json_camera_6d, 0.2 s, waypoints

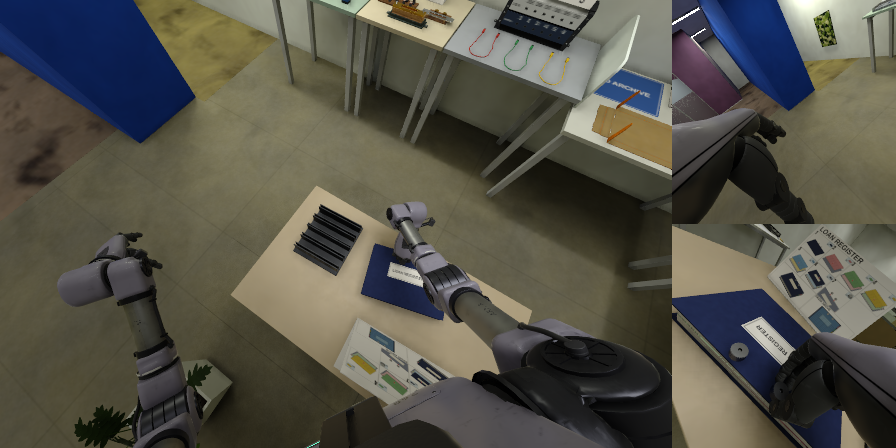R 281 128 956, 0 36 93, -11 93 -36, 21, tips 14 26 125, 22 64 126, 5 61 126, -11 40 66, -27 38 59. L -555 80 671, 0 22 98, 70 70 -16, 96, tips 15 12 123, 26 -105 124, 5 -106 125, -16 -106 122, -40 -102 103. Base. Camera 1766, 0 -36 -93
{"right": {"position": [0.281, 0.128, 0.956], "rotation": [0.994, 0.100, -0.042, -0.108, 0.926, -0.361], "gripper": 0.021, "thumb": [0.014, 0.026, 0.125], "index": [0.022, 0.064, 0.126], "middle": [0.005, 0.061, 0.126], "ring": [-0.011, 0.040, 0.066], "little": [-0.027, 0.038, 0.059]}, "left": {"position": [-0.555, 0.080, 0.671], "rotation": [0.713, -0.685, 0.150, 0.701, 0.695, -0.157], "gripper": 0.096, "thumb": [0.015, 0.012, 0.123], "index": [0.026, -0.105, 0.124], "middle": [0.005, -0.106, 0.125], "ring": [-0.016, -0.106, 0.122], "little": [-0.040, -0.102, 0.103]}, "base": [0.000, 0.000, 0.000]}

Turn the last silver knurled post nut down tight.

{"right": {"position": [0.281, 0.128, 0.957], "rotation": [0.920, 0.368, -0.137, -0.392, 0.860, -0.325], "gripper": 0.004, "thumb": [0.016, 0.039, 0.122], "index": [0.021, 0.056, 0.124], "middle": [0.005, 0.055, 0.123], "ring": [-0.011, 0.040, 0.064], "little": [-0.027, 0.038, 0.057]}, "left": {"position": [-0.556, 0.080, 0.671], "rotation": [0.713, -0.685, 0.150, 0.701, 0.695, -0.157], "gripper": 0.096, "thumb": [0.015, 0.012, 0.123], "index": [0.026, -0.105, 0.124], "middle": [0.005, -0.106, 0.125], "ring": [-0.016, -0.106, 0.122], "little": [-0.040, -0.102, 0.103]}, "base": [0.000, 0.000, 0.000]}
